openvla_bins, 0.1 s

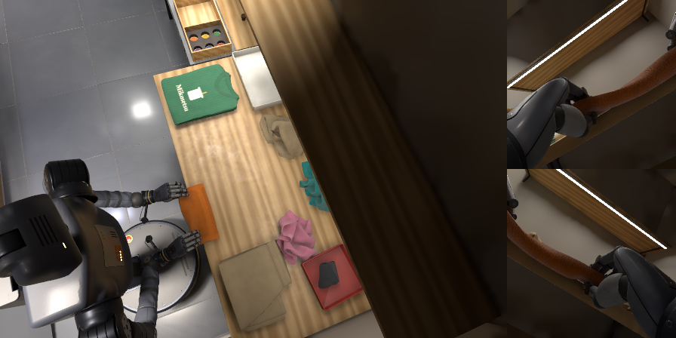R -256 293 1331, 76 -28 59, 43 -48 -77, 6, tips 17 43 120, 22 64 125, 4 63 125, -13 60 123, -27 59 109. L -318 121 1382, 86 0 50, -47 35 81, 1, tips 14 -46 120, 21 -63 126, 3 -62 125, -13 -59 122, -28 -59 110. Base. Camera 2136, 7 -31 -95

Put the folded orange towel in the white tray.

128 128 128 128 128 128 0 128 128 128 128 128 128 128 128 128 128 128 128 128 128 128 128 128 127 128 128 128 0 128 128 128 128 128 128 128 128 128 128 128 128 129 129 128 128 128 128
